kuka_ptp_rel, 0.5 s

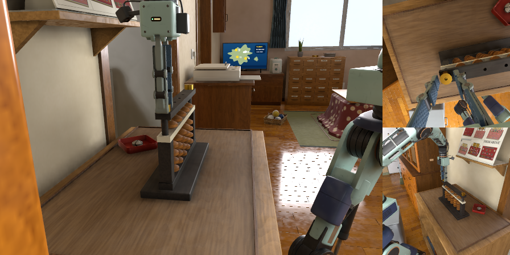R joints 56 53 57 84 -47 68 -133, 558 -210 220, 1 -1 -100, -62 -78 0, 37. Torso joints 371. Base. Camera 846 346 339, -51 -81 -27, -84 54 -2

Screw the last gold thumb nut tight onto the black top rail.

PTP_REL {A1 -0.03, A2 -0.13, A3 -0.05, A4 0.03, A5 0.15, A6 0.01, A7 -0.14}
GRIP(17.4)
